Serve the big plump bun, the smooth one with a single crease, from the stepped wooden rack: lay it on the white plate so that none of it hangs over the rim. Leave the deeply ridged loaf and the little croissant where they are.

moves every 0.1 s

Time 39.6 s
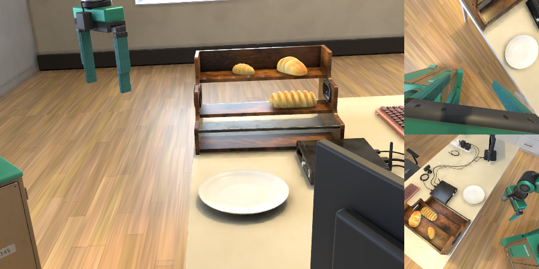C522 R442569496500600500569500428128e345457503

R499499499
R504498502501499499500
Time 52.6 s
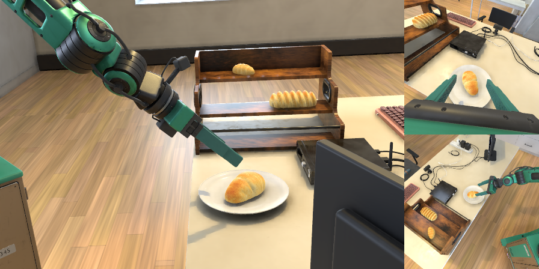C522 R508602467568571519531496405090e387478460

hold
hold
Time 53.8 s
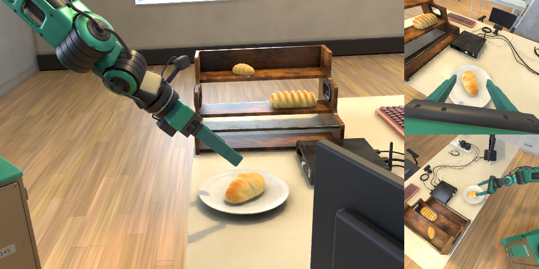C522 R508601467568571520531496405090e386478460

hold
hold
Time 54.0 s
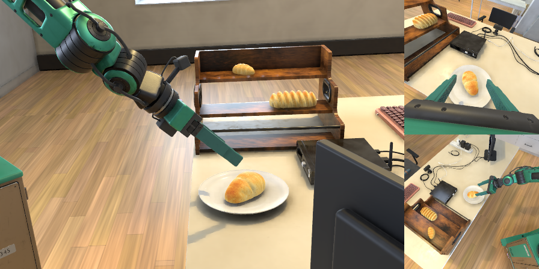C522 R508601467568571520531496405090e386478460

done
